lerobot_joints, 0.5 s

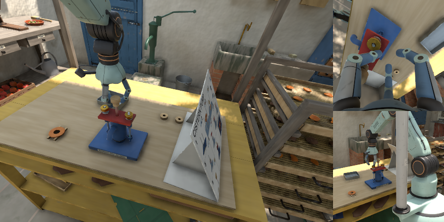R joints -6 28 97 -1 50 6, 512 49 190, 0 0 -100, 100 1 0, 38, tips 0 -26 146, 24 14 147, -24 14 147. Torso joints 314. Base. Camera 85 -206 547, 77 10 -63, 21 -97 11
{"j1.pos": -5.7, "j2.pos": 28.3, "j3.pos": 97.1, "j4.pos": -0.7, "j5.pos": 50.1, "j6.pos": 5.6, "grip.pos": 27, "thumb_x.pos": 0.0, "thumb_y.pos": -25.7, "thumb_z.pos": 146.1, "index_x.pos": 24.4, "index_y.pos": 14.2, "index_z.pos": 147.0, "middle_x.pos": -23.8, "middle_y.pos": 14.1, "middle_z.pos": 146.8, "t1.pos": 314.0, "forward.pos": 0.0, "left.pos": 0.0, "turn_left.pos": 0.0}

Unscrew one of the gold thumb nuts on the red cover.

{"j1.pos": -9.2, "j2.pos": 27.0, "j3.pos": 99.6, "j4.pos": -0.9, "j5.pos": 48.9, "j6.pos": 9.7, "grip.pos": 28, "thumb_x.pos": 0.0, "thumb_y.pos": -28.9, "thumb_z.pos": 147.1, "index_x.pos": 23.9, "index_y.pos": 13.9, "index_z.pos": 146.5, "middle_x.pos": -23.6, "middle_y.pos": 14.2, "middle_z.pos": 146.7, "t1.pos": 314.0, "forward.pos": 0.1, "left.pos": 0.3, "turn_left.pos": 0.1}
